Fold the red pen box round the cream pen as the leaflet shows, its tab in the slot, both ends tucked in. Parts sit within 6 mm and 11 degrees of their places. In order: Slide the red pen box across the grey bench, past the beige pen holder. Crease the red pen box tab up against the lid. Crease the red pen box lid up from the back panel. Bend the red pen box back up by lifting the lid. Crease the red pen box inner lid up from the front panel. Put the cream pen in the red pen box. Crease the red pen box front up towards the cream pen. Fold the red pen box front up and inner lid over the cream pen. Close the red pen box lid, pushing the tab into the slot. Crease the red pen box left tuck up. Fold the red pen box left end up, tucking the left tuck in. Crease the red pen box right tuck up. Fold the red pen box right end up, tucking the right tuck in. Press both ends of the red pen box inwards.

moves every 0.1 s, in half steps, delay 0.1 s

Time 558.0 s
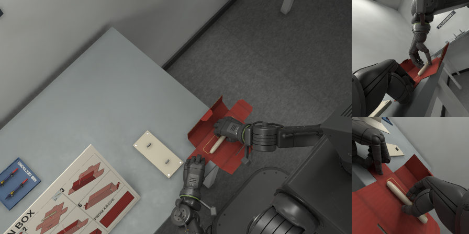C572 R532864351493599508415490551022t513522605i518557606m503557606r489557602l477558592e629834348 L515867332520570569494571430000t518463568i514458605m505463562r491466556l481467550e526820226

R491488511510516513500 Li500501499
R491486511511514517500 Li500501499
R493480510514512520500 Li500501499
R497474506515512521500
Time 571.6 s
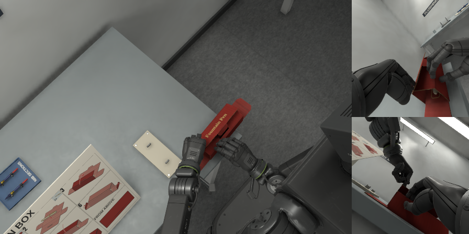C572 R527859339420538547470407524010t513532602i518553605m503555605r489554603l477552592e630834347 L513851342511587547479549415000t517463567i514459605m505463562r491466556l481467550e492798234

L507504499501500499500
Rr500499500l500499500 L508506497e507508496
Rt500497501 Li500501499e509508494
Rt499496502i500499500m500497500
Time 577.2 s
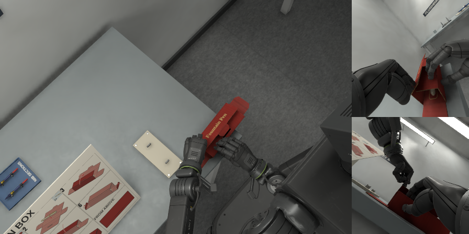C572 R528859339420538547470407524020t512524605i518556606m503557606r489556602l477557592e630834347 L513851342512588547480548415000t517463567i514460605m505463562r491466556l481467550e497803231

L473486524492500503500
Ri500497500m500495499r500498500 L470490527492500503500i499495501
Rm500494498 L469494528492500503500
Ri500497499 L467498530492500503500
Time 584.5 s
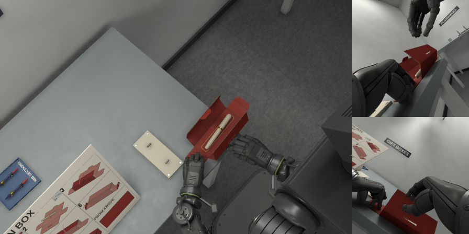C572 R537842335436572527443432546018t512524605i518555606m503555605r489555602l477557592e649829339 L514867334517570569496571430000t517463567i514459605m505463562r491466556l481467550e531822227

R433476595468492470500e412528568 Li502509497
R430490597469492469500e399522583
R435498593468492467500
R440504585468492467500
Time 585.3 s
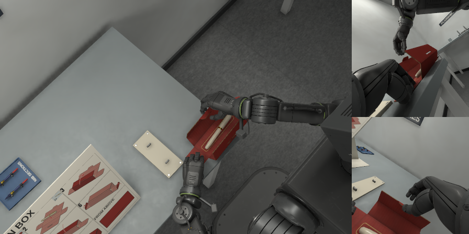C572 R518838362466594493422476557018t512524605i518555606m503555605r489555602l477557592e620833361 L514867334517570569496571430000t517463567i514459605m505463562r491466556l481467550e531822227

Li501509496
R500498503
Li502510496
Li501509497
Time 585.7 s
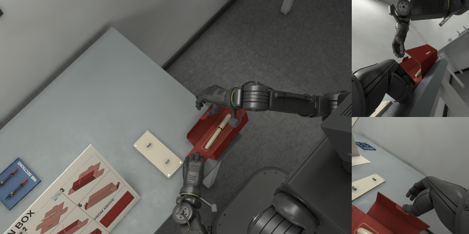C572 R515838365473595485419486557018t512524605i518555606m503555606r489555602l477557592e615832364 L514867334517570569496571430000t517463567i514459605m505463562r491466556l481467550e531822227

R500502500
R500510500 Li502510496
R501520501
R503524500
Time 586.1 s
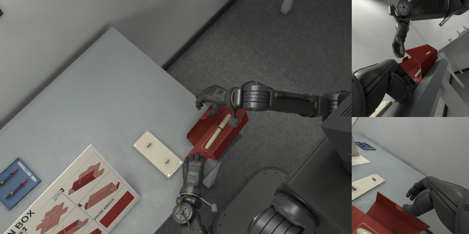C572 R515839365473595486419486557018t512524605i518555606m503555606r489555602l477557592e615832364 L514867334517570569496571430000t517463567i514460605m505463562r491466556l481467550e531822227

R503522500
R503520497
R503518497 Li500508497
R504518499
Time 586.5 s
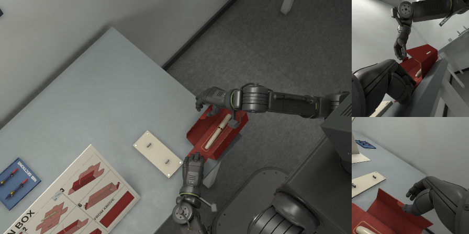C572 R516843365473595486419486557018t512524605i518555606m503555606r489555602l477557592e617832363 L514867334517570569496571430000t517463567i516460605m505463562r491466556l481467550e531822227

R504516499t501500500
R504518499
R501518499
R500520500
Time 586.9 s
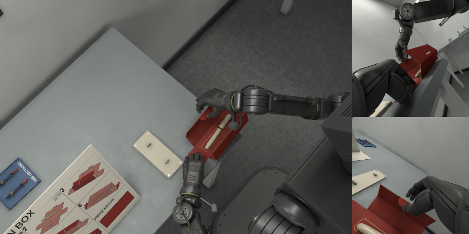C572 R516845365473595486419486557018t513524605i518555606m503555606r489555602l477557592e618832362 L514867334517570569496571430000t517463567i514460605m505463562r491466556l481467550e531822227

R500518500 Li501508497
hold
R500506500
hold
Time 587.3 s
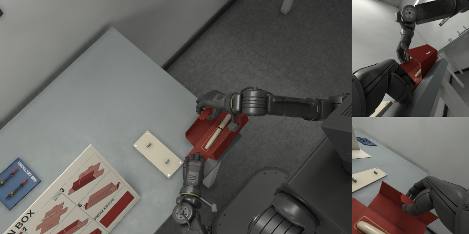C572 R516848365473595486419486557018t513524605i518555606m503555606r489555602l477557592e619833362 L514867334517570569496571430000t517463567i514460605m505463562r491466556l481467550e531822227

hold
hold
hold
hold
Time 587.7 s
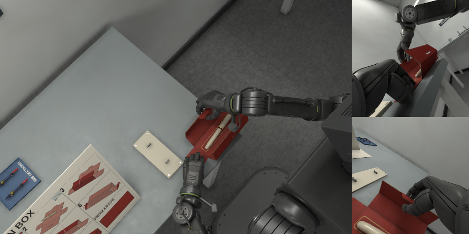C572 R516849365473595486419486557018t513524605i518555606m503555606r489555602l477557592e619833362 L514867334517570569496571430000t517463567i514460605m505463562r491466556l481467550e531822227

hold
hold
hold
R504492496 Li501507497
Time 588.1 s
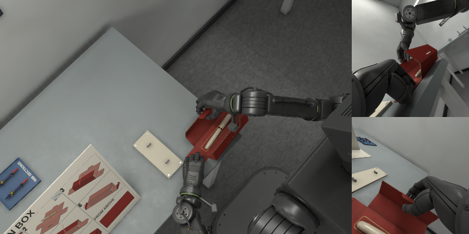C572 R516849365473595486419486557018t513524605i518555606m503555606r489555602l477557592e619833362 L514867334517570569496571430000t517463567i514460605m505463562r491466556l481467550e531822227

R506486494
R507476493
R504468496 Li501508497
R500464500
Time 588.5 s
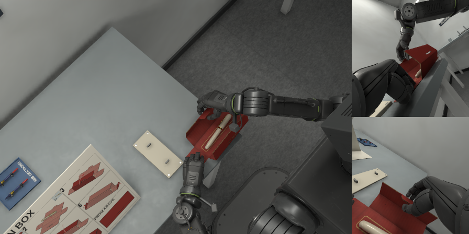C572 R517846364473595486419486557018t513524605i518555606m503555606r489555602l477557592e619833361 L514867334517570569496571430000t517463567i514460604m505463562r491466556l481467550e531822227

R496466504e482496515 Li501507497
R496476504 Li501506497
R497486503
Li500506498
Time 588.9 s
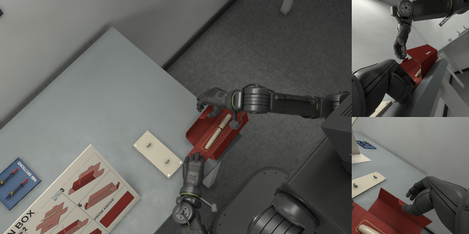C572 R516841364473595486419486557018t513524605i518555606m503555606r489555602l477557592e617832363 L514867334517570569496571430000t517463567i514460604m505463562r491466556l481467550e531822227

hold
Li500505498
Li501506497
R496500504
R487500513497500500500 Li500506498
R482504518 Li500505498
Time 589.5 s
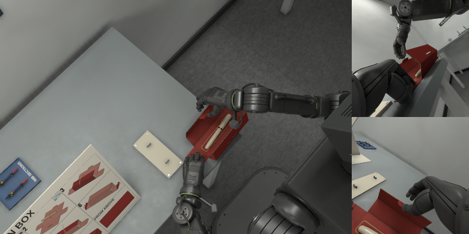C572 R516841364473595486419486557018t513524605i518555606m503555606r489555602l477557592e616832364 L514867334517570569496571430000t517463567i514460605m505463562r491466556l481467550e531822227

R484510516
R490514510
R496520504
R500524503
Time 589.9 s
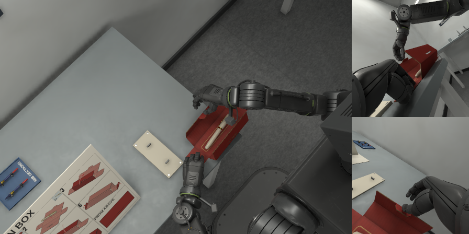C572 R513842367473595484419487557018t513524605i518555606m503555606r489555602l477557592e614832365 L514867334517570569496571430000t517463567i514459605m505463562r491466556l481467550e531822227

R501526501
R501526501 Li500504498
R500524500t499499500
R500520500 Li500504498
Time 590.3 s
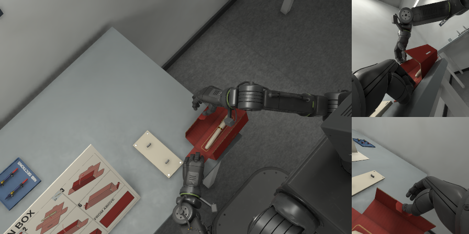C572 R513846367473595484419487557017t514525604i518555606m503555606r489555602l477557592e615832364 L514867334517570569496571430000t517463567i514459605m505463562r491466556l481467550e531822227

Li500503498
Rt499499500
Li499502499
hold
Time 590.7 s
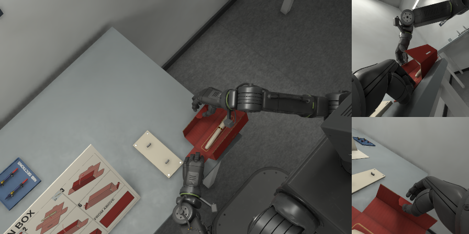C572 R513848367473595484419487557018t513524604i518555606m503555606r489555602l477557592e616832364 L514867334517570569496571430000t517463567i514459605m505463562r491466556l481467550e531822227

hold
R500502503492500491500 Li499501499
R497504503483500486500
R496504504476500479500e466488531 Li499501499
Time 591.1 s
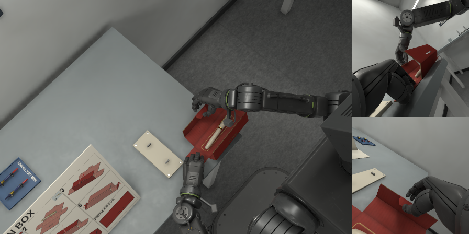C572 R513849367475595482419490558018t513524604i518555606m503555606r489555602l477557592e616832364 L514867334517570569496571430000t517463567i514459605m505463562r491466556l481467550e531822227

R496504504473500476500e464482544 Li499501499
R497504506472500474500 Li499501499
R497504506473500476500e465480541 Li499500499
R499502504482500484500
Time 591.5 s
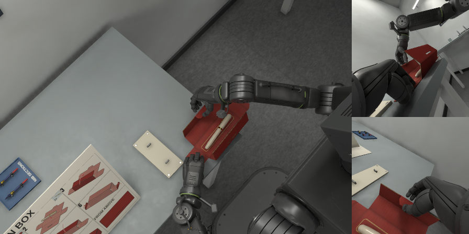C572 R513850367488594468419510558018t512524604i518555606m503555606r489555602l477557592e610830369 L514867334517570569496571430000t517463567i514459605m505463562r491466556l481467550e531822227

Rt500499501
R501500501497500497500 Li499500499
hold
Li498499500
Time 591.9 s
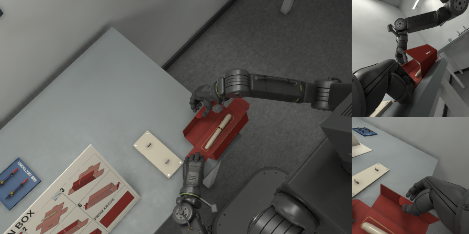C572 R512850368493592462420517557019t512523605i518555606m503555606r489555602l477557592e607828373 L514867334517570569496571430000t517463567i514458605m505463562r491466556l481467550e531822227

R501500499
Rt500503500i500499500m500499500r500496500l500496500
Rt501509498i500496499m500498499
Rt501516495i500492498m500496498
Rt502521492i499489497m500494498
Rt501511496i499493498m500496499r500496500l500496500
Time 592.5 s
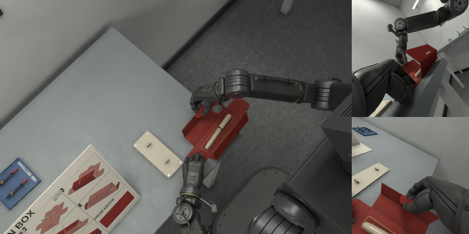C572 R513850367493592462420517557009t513531604i518552605m503553605r489552602l477553592e607828373 L514867334517570569496571430000t517463567i514458605m505463562r491466556l481467550e531822227

Rm500498500
Ri500494498 Li499500499
hold
Ri500495498r501498499
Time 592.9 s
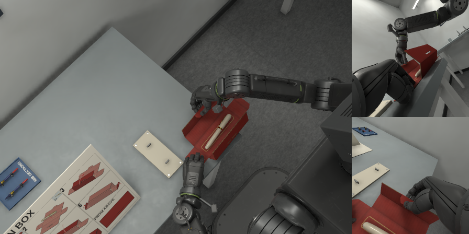C572 R512850367493592462420517557007t513531604i517551605m503551604r489549602l477549592e607828373 L514867334518570569496571430000t517463567i514457605m505463562r491466556l481467550e531822227

Rt501509497
Ri500496499
Rr500499500
hold
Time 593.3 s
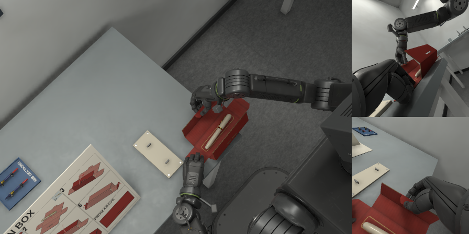C572 R512850367493592462420517557006t513531604i518550604m503550604r490549602l477549592e607828373 L514867334518570569496571430000t517463567i514458605m505463562r491466556l481467550e531822227

Rt501508497
Rt501507497i500497499m501500500
R501500501501500501500t501506498
R503502500510500510500 Li499499500
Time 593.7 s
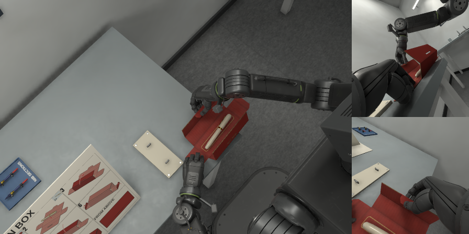C572 R512850367493592462420517557007t513531604i518551605m503551604r489549602l477549592e607828373 L514867334517570569496571430000t517463567i514458605m505463562r491466556l481467550e531822227

R506504497520498517500t501509497i499496499m500499500r500498499
R506506494528498526500t501510496i499495498
R507508493531500528500t501511496
R506508494532500530500i500494498m499498499l500499500
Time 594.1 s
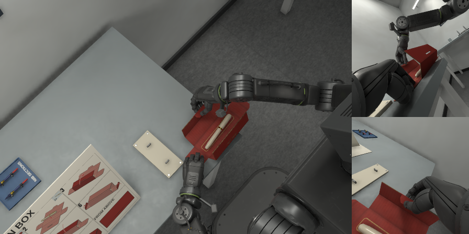C572 R513850367486595471419506558006t514532603i517551605m504550604r489548602l477549592e611829372 L514867334518570569496571430000t517463567i514457605m505463562r491466556l481467550e531822227

R506508494530502527500
R504506496523500520500i500493499
R503504497513500510500t500507498
Rt500504499i500495499
